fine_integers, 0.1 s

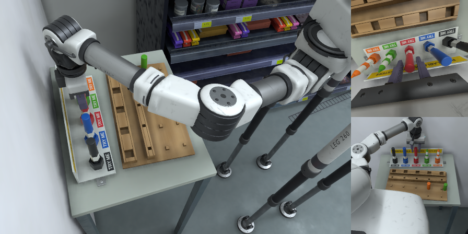R 832 -131 125, -1 0 -100, -5 100 1, 34. Base. Camera 787 392 776, -25 -52 -82, -95 28 11
83191,-13052,12467,784,-31321,-81,3433,0,0,0

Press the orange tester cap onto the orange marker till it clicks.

83190,-13052,13267,785,-31321,-78,3433,-3,1,-1
